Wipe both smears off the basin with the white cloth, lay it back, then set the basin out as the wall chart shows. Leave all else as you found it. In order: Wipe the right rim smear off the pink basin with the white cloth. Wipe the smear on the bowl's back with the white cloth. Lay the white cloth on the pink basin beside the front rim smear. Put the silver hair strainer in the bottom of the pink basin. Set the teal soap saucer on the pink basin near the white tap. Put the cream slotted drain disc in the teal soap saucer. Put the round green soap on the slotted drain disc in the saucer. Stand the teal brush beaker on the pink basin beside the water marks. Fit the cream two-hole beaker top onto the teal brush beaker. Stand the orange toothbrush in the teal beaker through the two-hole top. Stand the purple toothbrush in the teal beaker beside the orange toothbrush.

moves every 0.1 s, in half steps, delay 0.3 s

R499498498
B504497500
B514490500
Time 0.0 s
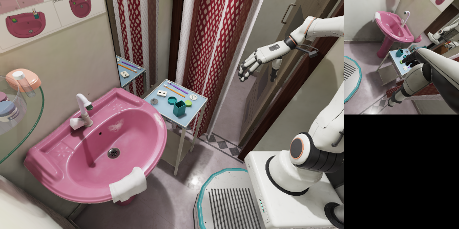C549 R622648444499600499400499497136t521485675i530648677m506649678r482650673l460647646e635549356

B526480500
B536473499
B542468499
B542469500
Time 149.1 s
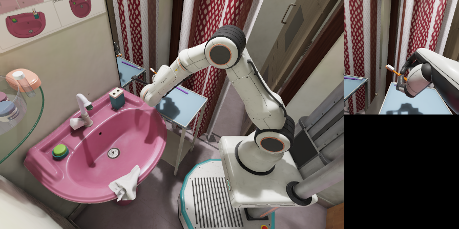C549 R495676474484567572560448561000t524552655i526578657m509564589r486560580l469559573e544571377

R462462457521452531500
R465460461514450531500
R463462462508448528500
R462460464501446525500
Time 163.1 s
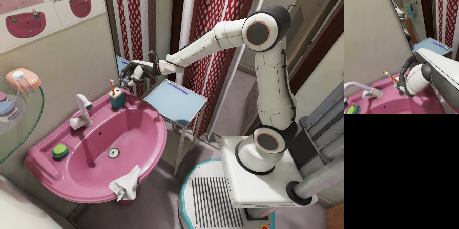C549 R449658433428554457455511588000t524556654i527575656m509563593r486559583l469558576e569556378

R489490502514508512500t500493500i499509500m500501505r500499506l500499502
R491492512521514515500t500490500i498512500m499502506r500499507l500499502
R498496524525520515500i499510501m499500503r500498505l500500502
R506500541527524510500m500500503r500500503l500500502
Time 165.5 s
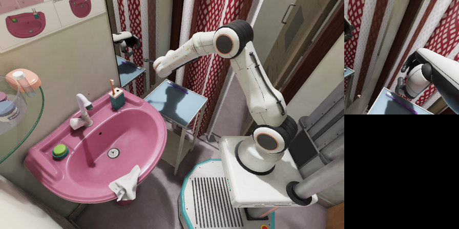C549 R513685509503590544546459579008t524546654i525588657m509562606r486557594l469555584e555573394

R516568495449516505500
R502568492456508508500
R498564492472504508500
R500556496489502505500
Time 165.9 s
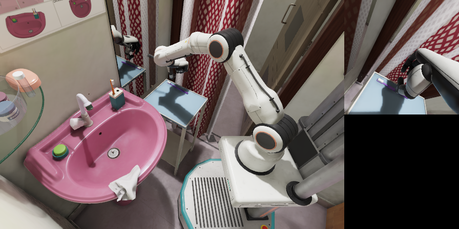C549 R523701508513599506560487579008t524546654i525588657m509562606r486557594l469555584e554584405

R501532497
hold
hold
hold
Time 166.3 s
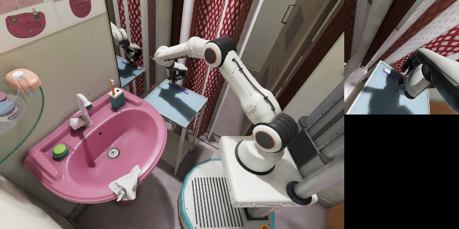C549 R522714506509599488563504578008t524546654i525588657m509562606r486557594l469555584e553596412

R502500499
R502502496500498500500
R504506495
R502508496
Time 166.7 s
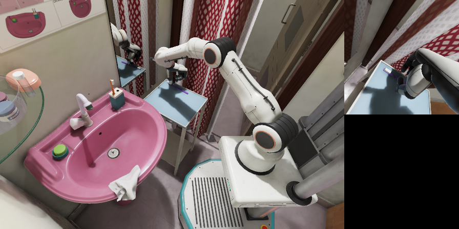C549 R522714506509599489563503578008t524546654i525588657m509562606r486557594l469555584e553596412

R501508495501498502500
R501508495
R501506495
R501508495
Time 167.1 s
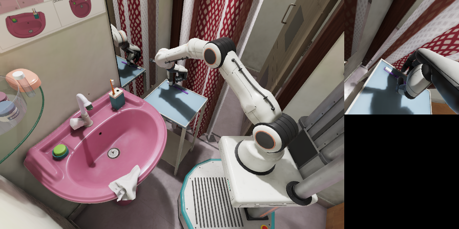C549 R523716505509599489562503579008t524546654i525588657m509562606r486557594l469555584e553596413

R502510496500498500500
R502510496
R502508496
R501508497
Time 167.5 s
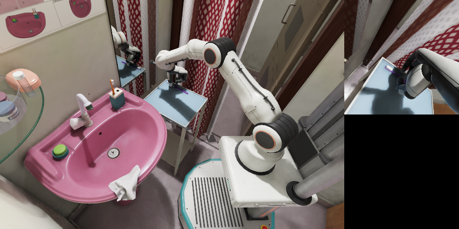C549 R523718504509599489561504579008t524546654i525588657m509562606r486557594l469555584e553596412

R502510499
R502510499
R502508499
R501496497
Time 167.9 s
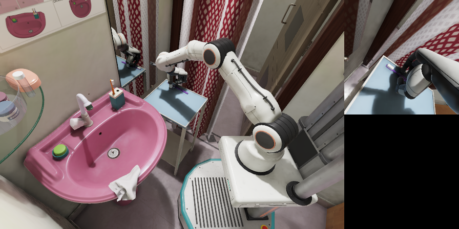C549 R523721504509599489560504580008t524546654i525588657m509562606r486557594l469555584e552597413

Ri499501501
hold
hold
hold
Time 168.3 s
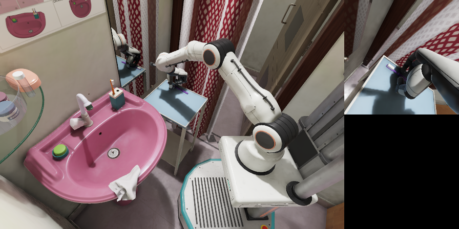C549 R523721504509599489561503580008t524546654i525588657m509562606r486557594l469555584e552598413

hold
R502500499t500505501i501495500
R499500498
R499500498t500504500i501495500
Rt500503500i500495500
Rt500503500i500495500
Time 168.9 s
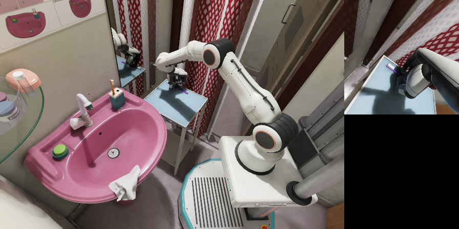C549 R523721504509599489560504580004t524548655i525585657m509562606r486557594l469555584e552598413

R502500499t500503500i500495500
Rt500504500i501495500
Rt500501498i500497498m500500499r500500499
Rt501503497i501497497m500500496r500501496l501500498
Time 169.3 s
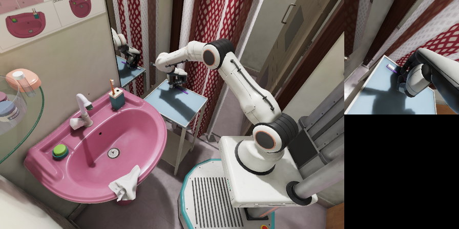C549 R523722504509599489560504580000t524552655i526580657m509562606r486557594l469555584e552598413

Rm500499495r500500496l501501496
Rt501505498i501495498m500500495r500500496
Rt501506498m500500496r500500496l500501496
Ri501494498m500500496r500500496l500501497
Rt501507498m500500496r499501496l500501497
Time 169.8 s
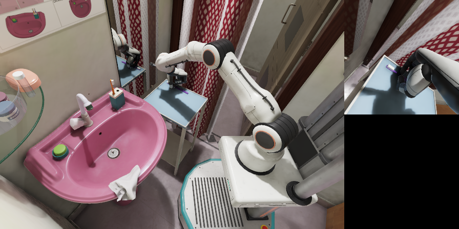C549 R523722504509599489560504580000t524552654i526579656m509561602r486557591l470556582e552598413

R501496497t501508497i501493497m500500496r499501497l500501497
R501482497i501492496m500500496r500501497l500501497
R502462499t501508496m500501496r500501497l500501497
R502440499
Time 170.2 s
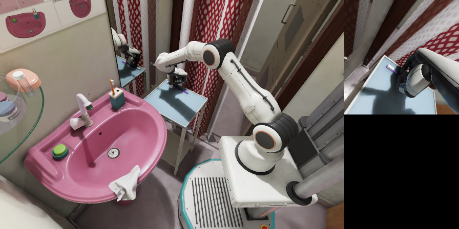C549 R523722504509599489560504580000t525552655i526578657m509562596r486557586l470557577e552598413

R500424500m500501497r500502498l500501498
R497404499501498502500
R491394501504496507500m500501498r499502498
R473406502515488521500
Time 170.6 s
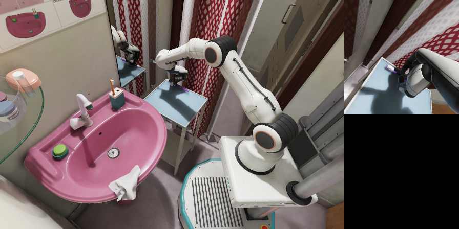C549 R523715504509599489560503580000t524553655i526578657m509563591r486558582l469559574e553594411

R456426501522478533500
R442436489525472541500
R433440475521468543500
R427442460517466543500
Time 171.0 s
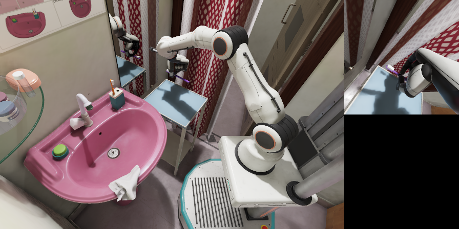C549 R519695505501600495557503582000t524553655i526578657m509564589r485561580l468560572e558580405

R423444451513466544500
R422446444510466543500
R426452444505468539500
R448466457501476529500
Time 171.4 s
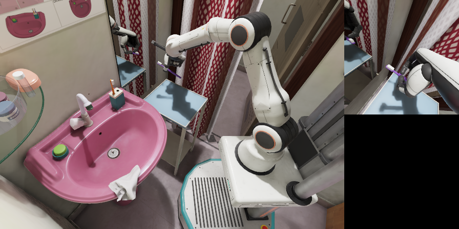C549 R503681501472596508535503594000t524553655i526578657m509564589r485561580l468560572e567565393

R472480473501486518500
R483490480500490512500
R483490484499492510500
R483490484501494509500
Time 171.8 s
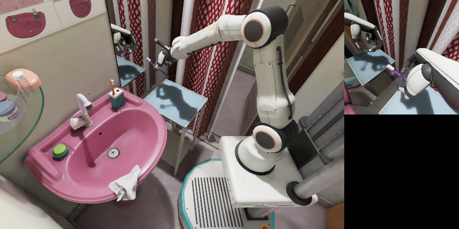C549 R487671491447585504513504599000t524553655i526578657m509564589r485561580l468560572e572559387

R485490483501492509500
R484488482499492510500
R485490483498492508500
R477484477497488511500
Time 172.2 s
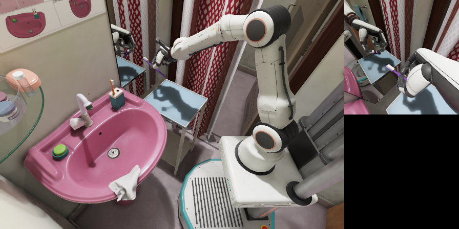C549 R483668488441581501507504600000t524553655i526578657m509564589r485561580l468560572e572558386

R455470457496478521500
R439456439494470529500
R434450430494466532500
R435448427492462533500
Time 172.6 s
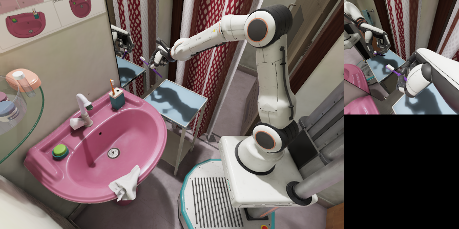C549 R478665483435576496500505600000t524553655i526578657m509564589r485561580l468560572e573557385

R437448426488460535500
R443446425486460534500
R449444423483458534500
R458444423480456533500
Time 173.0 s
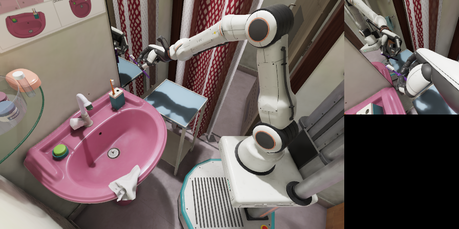C549 R463655468424560476475506597000t524553655i526578657m509564589r485561580l468560572e573557385

R469446425476454531500
R479454431476456526500
R485470437477462523500
R486492446481470519500
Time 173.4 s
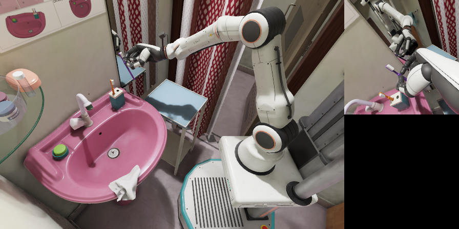C549 R451642450424537447445507584000t524553655i526578657m509564589r485561580l468560572e570561389

R484514458490482511500
R485526472
R492518484498498501500
R499504494498500501500
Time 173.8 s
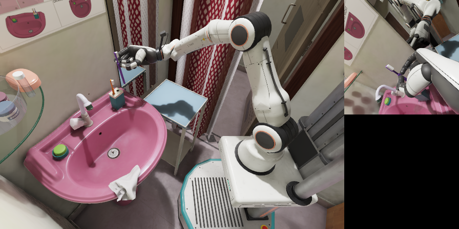C549 R448635435437516424424508565000t524553655i526578657m509564589r485561580l468560572e565567395

hold
hold
R501500497499500503500
R500502496499500505500
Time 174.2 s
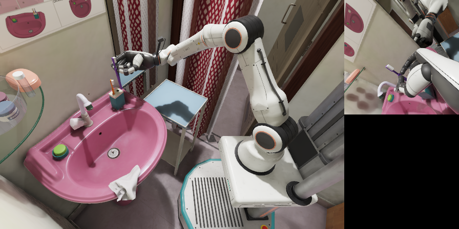C549 R446638431439513422422508562000t524553655i526578657m509564589r485561580l468560572e562570397

R498506497498500508500
R498506497498500508500
R495506499
R496504500
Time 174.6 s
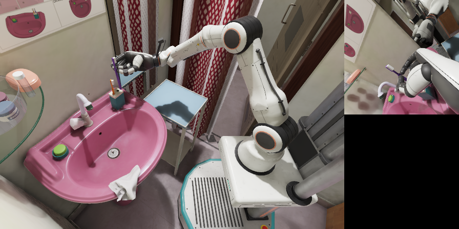C549 R445639431439511422422506562000t524553655i526578657m509564589r485561580l468560572e562571397

R498502501
hold
hold
hold
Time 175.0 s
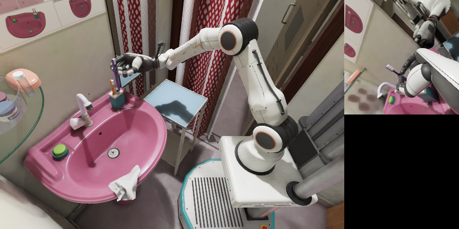C549 R444640431439509422422504562000t524553655i526578657m509564589r485561580l468560572e560573399

hold
hold
R502496496
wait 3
R499500498
R497502499
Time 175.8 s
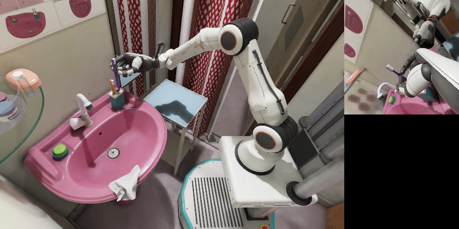C549 R444640431438509422422504562000t524553655i526578657m509564589r485561580l468560572e560573399

R496504500
R494504501
R494504501
R497504502
R498502501
